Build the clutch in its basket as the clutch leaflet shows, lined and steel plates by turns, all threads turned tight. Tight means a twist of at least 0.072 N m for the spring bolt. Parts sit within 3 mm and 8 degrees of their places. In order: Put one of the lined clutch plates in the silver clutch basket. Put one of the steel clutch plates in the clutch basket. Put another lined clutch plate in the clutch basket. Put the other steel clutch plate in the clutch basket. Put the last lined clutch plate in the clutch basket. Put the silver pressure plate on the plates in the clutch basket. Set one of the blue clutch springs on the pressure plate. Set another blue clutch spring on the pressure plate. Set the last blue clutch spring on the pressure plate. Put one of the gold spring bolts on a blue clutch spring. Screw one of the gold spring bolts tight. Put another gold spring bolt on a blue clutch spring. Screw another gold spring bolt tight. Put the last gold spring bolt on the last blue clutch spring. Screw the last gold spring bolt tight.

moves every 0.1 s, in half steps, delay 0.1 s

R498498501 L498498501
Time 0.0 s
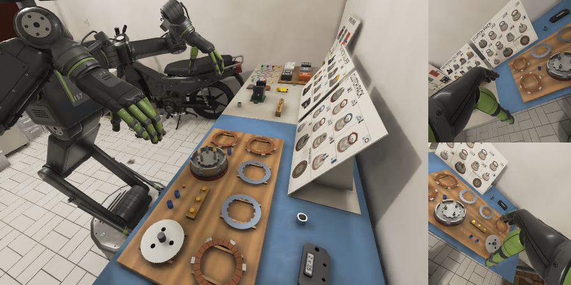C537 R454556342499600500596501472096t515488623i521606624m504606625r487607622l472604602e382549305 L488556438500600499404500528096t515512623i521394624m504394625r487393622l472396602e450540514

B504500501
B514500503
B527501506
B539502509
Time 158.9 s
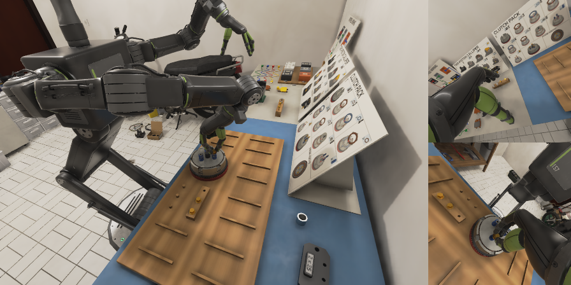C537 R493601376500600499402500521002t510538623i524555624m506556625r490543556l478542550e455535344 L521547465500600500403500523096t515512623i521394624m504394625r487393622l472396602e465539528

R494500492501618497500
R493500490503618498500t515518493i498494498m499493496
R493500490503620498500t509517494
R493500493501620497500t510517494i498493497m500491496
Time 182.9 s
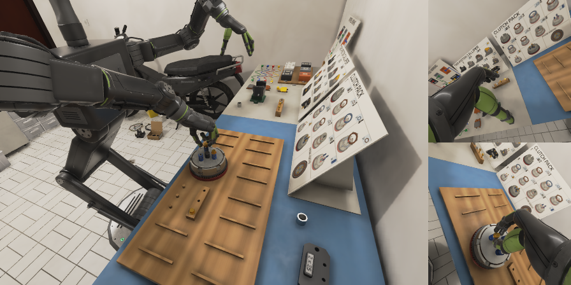C537 R485600384500600500597500525013t515533624i524561626m506561625r490541566l478539559e432516315 L521547465500600500403500524096t515512623i521394624m504394625r487393622l472396602e465539528

Rt500504500i500500499m500501500
Rt500504500
Rt500501500i499496499m500499500
Rt500505498i499492499m500496499r500500499l500500499
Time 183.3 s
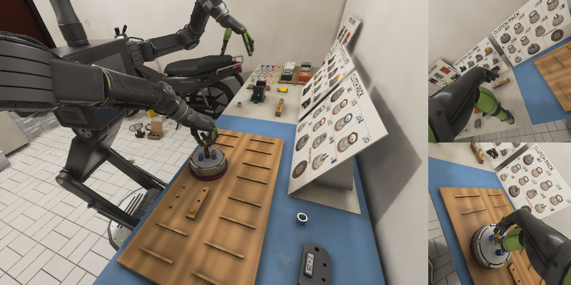C537 R485600384500600500597500525009t515537625i524559625m506561626r490541566l478539559e432516315 L521547465500600500403500524096t515512623i521394624m504394625r487393622l472396602e465539528

Rt501509497i498490498m500493498r500500497l501500497
R497500499501530502500t501511496i498491497m500493497
R497500499501578502500r500500497l501501497e542502541
R497500499500608500500r500500497
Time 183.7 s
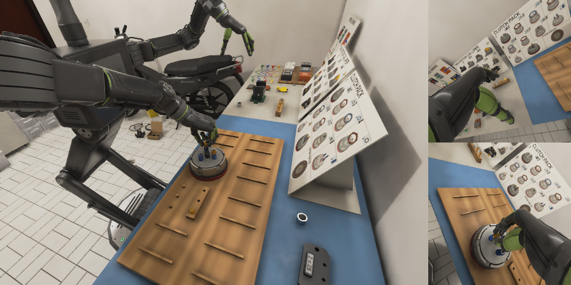C537 R486600384500600500599500516006t515537624i524556626m506560626r490541563l479539557e433517316 L521547465500600500403500523096t515512623i521394624m504394625r487393622l472396602e465539528

R497500499500616500500t502513495i498491497m499493496l500500498e566502588
R497500499502616499500t502515494m499492496r500500497l500500498
R497500499500618500500l500500498
R496498498501618502500r500501497l500501498
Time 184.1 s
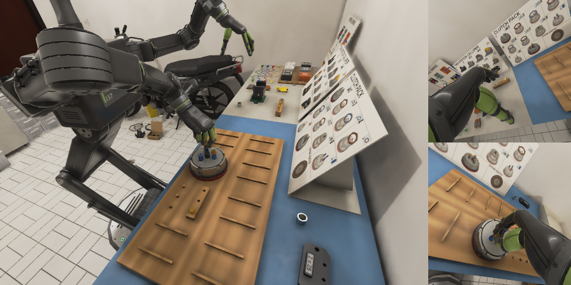C537 R486600384500600500579500438005t515538624i524556626m506559625r490541560l479540554e446518333 L521547466500600500403500523096t515512623i521394624m504394625r487393622l472396602e465539528

R498498497501618502500l500501498e534528564
R498500497500616500500
R495500496500616500500i498491496r499501499l500501499
R495500496502616499500e513518534
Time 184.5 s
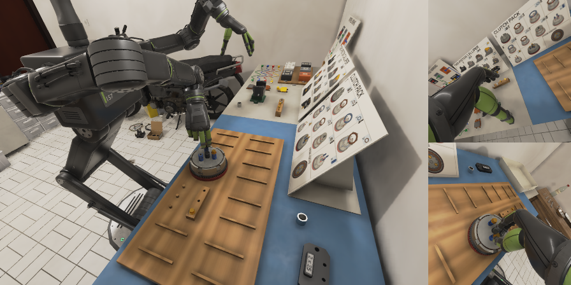C537 R486600384500600500503500400004t516537624i524555626m505558625r490541557l478541552e454524347 L521547465500600500403500523096t515512623i521394624m504394625r487393622l472396602e465539528

R497500495502616499500
R497500495502616499500t500516494i497493497m500496498r500501499e505524504
R497500495502616499500
R497500495502618499500
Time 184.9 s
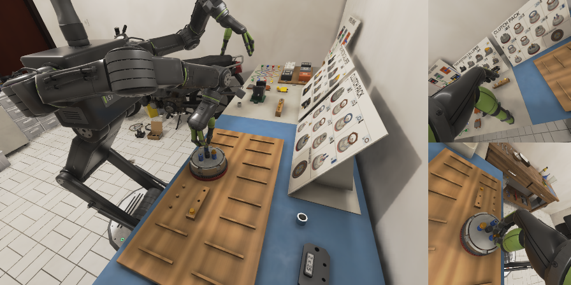C537 R486600384500600499426500433004t516537624i525555625m505557624r490542556l478542551e456528351 L521547465500600500403500524096t515512623i521394624m504394625r487393622l472396602e465539528

R494500494503618498500
R494500494503618498500e482510437
R494502494502618499500
R494502494502616499500
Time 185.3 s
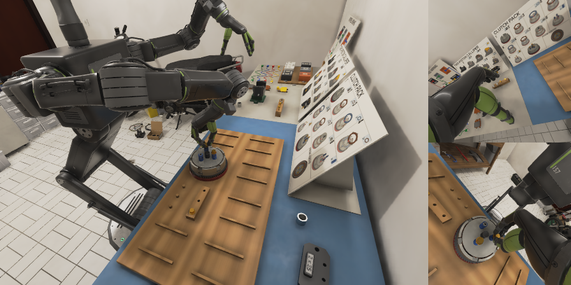C537 R486600384500600500401500514005t515536624i524555625m505557624r490543556l478542551e454532342 L521547465500600500403500524096t515512623i521394624m504394625r487393622l472396602e465539528

R494500494502616499500
R495500496503618498500i499493498m500494498
R495500496502618496500
R496500498501618497500
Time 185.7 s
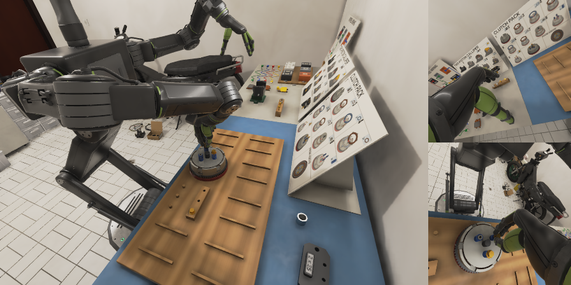C537 R486600383499600500447500585004t513537623i523553624m505558625r490543556l478542551e444531323 L521547465500600500403500524096t515512623i521394624m504394625r487393622l472396602e465539528

R496500498501616497500
R496500498503586498500
R496500498503540498500
R496500498501510497500i498493497m501492496
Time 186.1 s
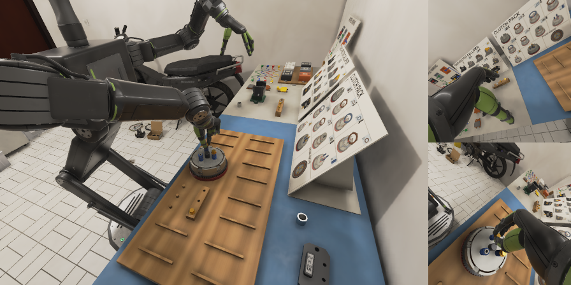C537 R486600384499600500523501597003t514538623i524553625m505559625r490543556l478542551e432521313 L521547465500600499403500523096t515512623i521394624m504394625r487393622l472396602e465539528

hold
Rt502514495
Rt501507498i499497499m500496499
R497498499t500499500i500501500m499500500
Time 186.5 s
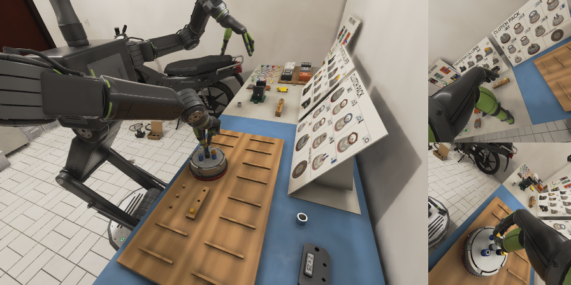C537 R486600383500600500527500596003t514538623i524553625m506559625r490543556l478542551e431520313 L521547465500600500403500524096t515512623i521394624m504394625r487393622l472396602e465539528

Rt500498500i500503500m499502500
Rt500496500i500505500m500504500
Rt501492500i500511500m500508500r500499502l500499502
R499498498t501493501i500512500m501507500r500499504l501498503
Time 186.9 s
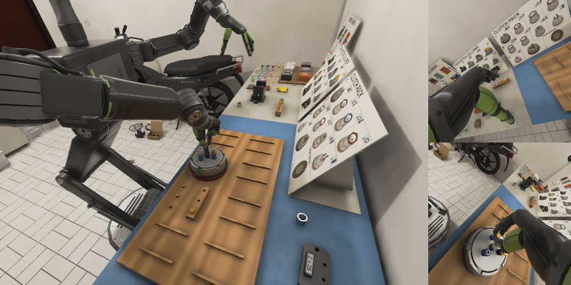C537 R485600383500600500527500596008t514536623i524556625m505561625r490543556l478542551e431520313 L521547465500600500403500524096t515512623i521394624m504394625r487393622l472396602e465539528

Ri499508500m501502500l501498505
Ri499502500r500499506l500499503
Ri500499501m500498500l500500502
Rt501499500r500499505l500500502
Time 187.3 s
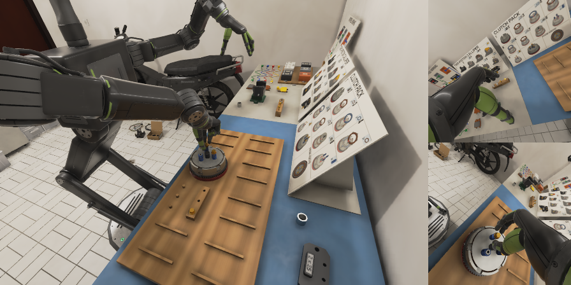C537 R486600383500600500527500596023t514529624i524566625m506567625r490541561l479539556e431520313 L521547465500600500403500523096t515512623i521394624m504394625r487393622l472396602e465539528

R499498498500472500500r500500502
R499498498498428501500r500500502l500500502
R499500498498396501500
R500498500498386501500l501500502
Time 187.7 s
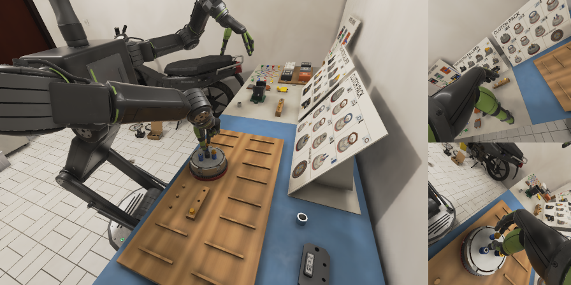C537 R486600383500600499503501600023t515528624i524565626m506566625r490541566l478539558e434526313 L521547465500600500403500523096t515512623i521394624m504394625r487393622l472396602e465539528

R499498503498382501500
R498498504498382501500
R497498502498382501500e558510596
R498498501497382499500
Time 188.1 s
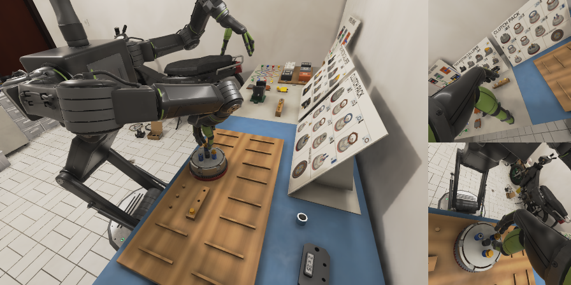C537 R486600383500600500426500567023t515528624i524565626m506566625r490541566l479539560e447534328 L521547465500600500403500524096t515512623i521394624m504394625r487393622l472396602e465539528

R498496501497382499500
R497498499497382499500
R497498499497382499500
R497498499497382499500e509472545
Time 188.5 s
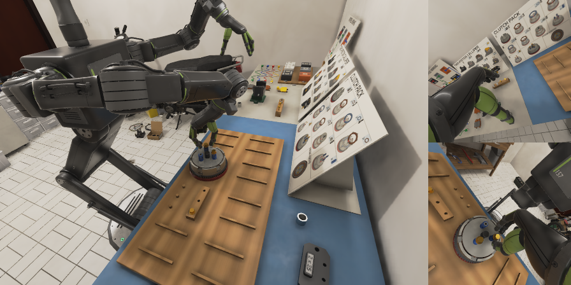C537 R486600384500600501401500487023t515528624i524565626m506566625r490541566l479539560e455533345 L521547465500600500403500523096t515512623i521394624m504394625r487393622l472396602e465539528

R497496499496382498500
R497496499496382498500
R497496499497382499500
R497498499498384501500
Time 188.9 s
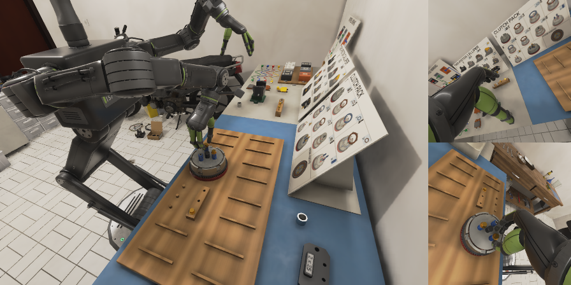C537 R486600384500600500447501415023t515528624i524565626m506566625r490541566l479539560e455527350 L521547465500600500403500523096t515512623i521394624m504394625r487393622l472396602e465539528

R497498499498384501500
R497498499497384499500
R496496498499384498500
R496496498500384500500e461470432
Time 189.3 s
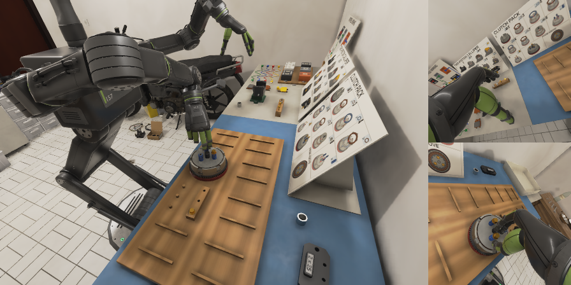C537 R486600384500600500531500405023t515528624i524565626m506566625r490541566l479539560e452520344 L521547465500600500403500524096t515512623i521394624m504394625r487393622l472396602e465539528

R496498498500384500500
R496498498500384500500
R498498497500384500500
R498498497499384498500e434496419
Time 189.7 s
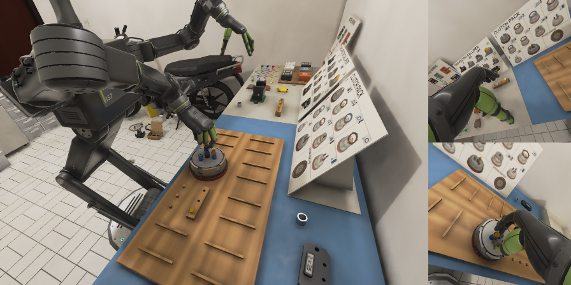C537 R485600384499600500593501463023t515528624i524565626m506566625r490541566l479539560e442516327 L521547465500600499403500524096t515512623i521394624m504394625r487393622l472396602e465539528

R499498496499410498500
R501496497502456499500
hold
R499498498502500499500
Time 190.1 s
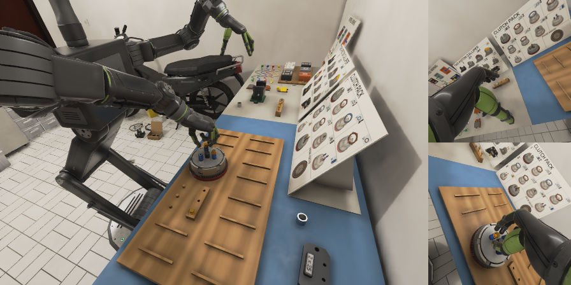C537 R485600384500600499597500525023t515528624i524565626m506566625r490541566l479539560e432515316 L521547465500600500403500524096t515512623i521394624m504394625r487393622l472396602e465539528

R499498498
hold
Rt500505500i500494500m500495500
hold
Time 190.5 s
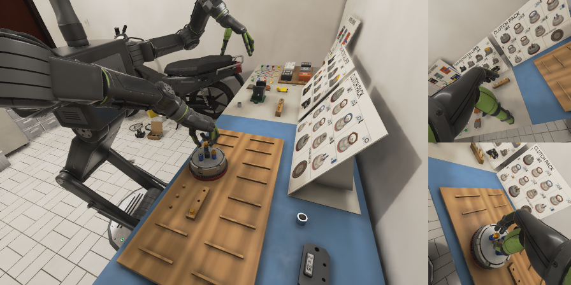C537 R485600384500600500597500525022t515528624i524565626m506565625r490541566l479539560e432515315 L521547465500600500403500523096t515512623i521394624m504394625r487393622l472396602e465539528

Rt500505500i500493499m500495500
Rt500504500i500493499m500495500
Rt500504500i499498500m500495500
Rt500504500i499500500m500500499
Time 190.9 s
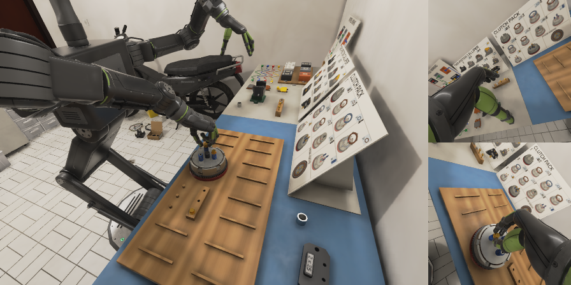C537 R486600384501600500597499525009t515534624i525558626m506559626r490541566l479539560e432515315 L521547465500600500403500523096t515512623i521394624m504394625r487393622l472396602e465539528

Rt499504500m500501499
Rt500502499i500496499m500497499
Rt501508497i499492498m500492498r500500498l500500498
Rt502513495i498489497m499489496r500500497
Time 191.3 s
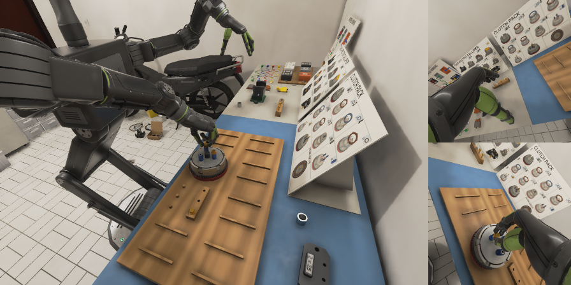C537 R485600384501600500597499525007t515537624i524558626m506560626r490541566l479539560e432515315 L521547465500600500403500524096t515512623i521394624m504394625r487393622l472396602e465539528

R497500499500526500500t502515494i498490496m499488495r500500497l501500497
R496500501501572502500t502515494r500500497e541504543
R496500501501606502500i498492497r500500497l501500498
R496500501501616502500r500500497l500500498
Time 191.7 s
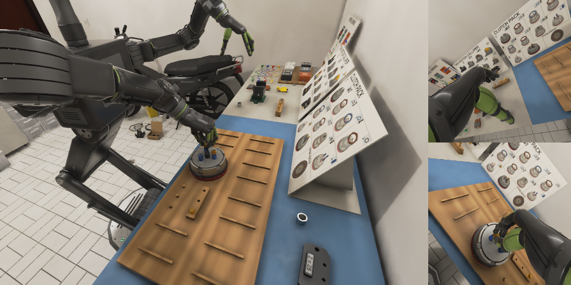C537 R486600384500600500600500490004t516538623i525556625m506558626r490540563l479539556e436516319 L521547465500600500403500523096t515512623i521394624m504394625r487393622l472396602e465539528

R497498499500618500500t501514495m500491496r500500497l500500498e561506591
R497498499500618500500
R499498498500618500500r500501497l500501498
R498500497502616499500
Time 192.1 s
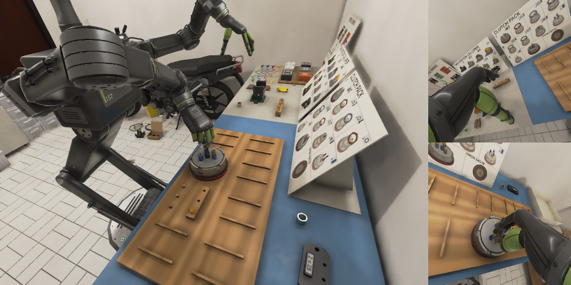C537 R486600384500600500556500417003t516539623i524556625m506557626r490540559l479540554e448518337 L521547466500600499403500523096t515512623i521394624m504394625r487393622l472396602e465539528

R498500497502616499500
R497500495501616502500r499501498l500501498e521532542
R497500495501616502500
R495500496502616499500
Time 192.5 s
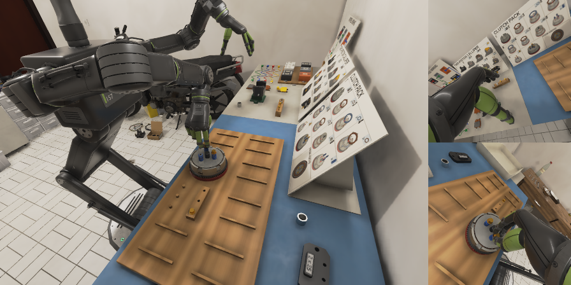C537 R486600384500600500473500404003t517538624i524556625m506556626r490542557l478541552e455525349 L521547465500600500403500523096t515512623i521394624m504394625r487393622l472396602e465539528

R494500494502618499500r500502499
R494500494502618499500
R494500494502616499500
R494500494502616499500
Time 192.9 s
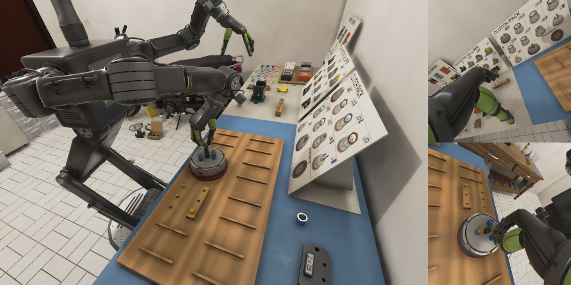C537 R486600384500600499409500459004t517537624i524555625m506555625r490543556l478541551e456532349 L521547465500600500403500524096t515512623i521394624m504394625r487393622l472396602e465539528

R494500494502618499500e484512443
R496502493503618498500e473504427
R496502493503618498500e463500416
R494502494502618499500
